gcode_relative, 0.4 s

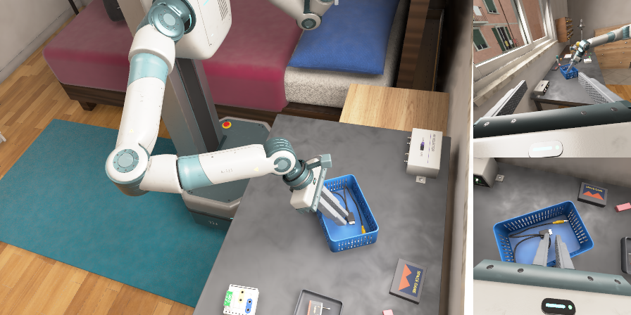R 634 -505 37, 56 1 -83, 2 -100 0, 15. L 563 89 310, 34 -92 -19, -94 -34 -4, 128. Camera 721 -1042 944, -35 55 -75, 92 35 -18

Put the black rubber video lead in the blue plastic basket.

T1 G91 G1 X-2.1 Y-0.4 Z17.5
